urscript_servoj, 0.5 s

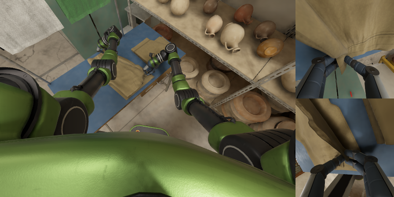R joints -16 34 58 70 -103 84, 558 96 833, -23 44 -87, 46 -73 -50, 0, tips 0 -7 142, 12 7 144, -12 7 145. L joints 10 47 37 -59 -93 -58, 704 481 830, 14 41 -90, -55 79 27, 0, tips 0 6 142, 12 -8 145, -12 -7 144. Torso joints 570. Base. Camera 90 10 1549, 35 6 -94, 16 -99 0
servoj([-0.2870, 0.5884, 1.0123, 1.2152, -1.8057, 1.4735]) # right
rq_move(255) # right
set_thumb([0.000, -0.007, 0.142]) # right
set_index([0.012, 0.007, 0.144]) # right
set_middle([-0.012, 0.007, 0.145]) # right
servoj([0.1744, 0.8219, 0.6518, -1.0248, -1.6154, -1.0167]) # left
rq_move(255) # left
set_thumb([0.000, 0.006, 0.142]) # left
set_index([0.012, -0.008, 0.145]) # left
set_middle([-0.012, -0.007, 0.144]) # left
set_torso([0.570])
set_base([0.000, 0.000, 0.0000])

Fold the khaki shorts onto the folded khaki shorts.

servoj([-0.2425, 0.6648, 0.7977, 1.3246, -1.8055, 1.4648]) # right
set_thumb([0.000, 0.011, 0.133]) # right
set_index([0.012, -0.007, 0.138]) # right
set_middle([-0.012, -0.007, 0.138]) # right
servoj([0.1565, 0.8500, 0.5661, -1.0835, -1.5797, -1.0072]) # left
set_thumb([0.000, -0.010, 0.133]) # left
set_index([0.012, 0.007, 0.138]) # left
set_middle([-0.012, 0.006, 0.138]) # left
set_base([0.000, 0.000, -0.0003])
